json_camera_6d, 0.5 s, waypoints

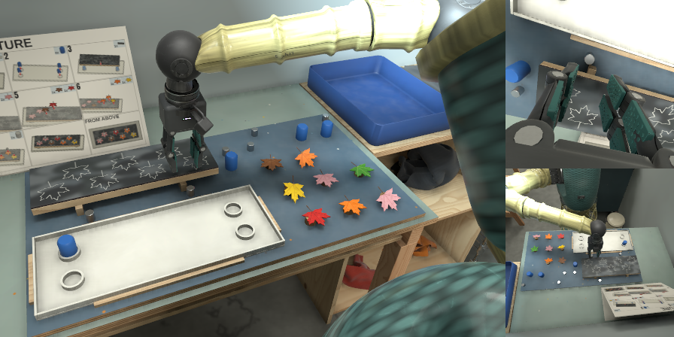R -145 -26 892, -9 73 68, -92 20 -34, 41. Camera 649, 4 -78 -62
{"arm": {"position": [-0.145, -0.026, 0.892], "rotation": [0.388, 0.654, -0.649, -0.917, 0.204, -0.343], "gripper": 0.041}}

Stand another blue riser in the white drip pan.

{"arm": {"position": [-0.052, -0.066, 0.971], "rotation": [0.396, 0.593, -0.701, -0.917, 0.213, -0.338], "gripper": 0.041}}
